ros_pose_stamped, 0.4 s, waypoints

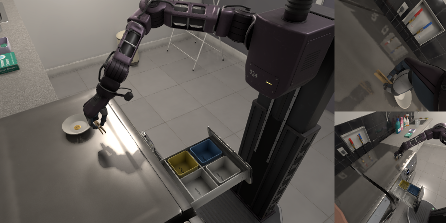R 602 -234 172, 1 -8 -100, 99 12 0, 3, tips 12 28 104, 14 49 104, 6 37 56, -8 35 50, -18 34 45. Camera 716 401 758, -39 -64 -66, -85 52 0
pose: {position: {x: 0.6020, y: -0.2338, z: 0.1720}, orientation: {x: 0.661, y: 0.749, z: -0.029, w: 0.030}}
gripper: {position: 0.0027}
thumb: {thumb_x: 0.0125, thumb_y: 0.0277, thumb_z: 0.1037}
index: {index_x: 0.0139, index_y: 0.0491, index_z: 0.1043}
middle: {middle_x: 0.0057, middle_y: 0.0368, middle_z: 0.0556}
ring: {ring_x: -0.0080, ring_y: 0.0347, ring_z: 0.0497}
little: {little_x: -0.0179, little_y: 0.0341, little_z: 0.0449}

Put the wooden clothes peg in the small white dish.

pose: {position: {x: 0.6451, y: -0.3133, z: 0.1644}, orientation: {x: 0.648, y: 0.760, z: -0.027, w: 0.033}}
gripper: {position: 0.0000}
thumb: {thumb_x: 0.0125, thumb_y: 0.0316, thumb_z: 0.1029}
index: {index_x: 0.0143, index_y: 0.0456, index_z: 0.1032}
ring: {ring_x: -0.0080, ring_y: 0.0348, ring_z: 0.0495}
little: {little_x: -0.0177, little_y: 0.0341, little_z: 0.0449}
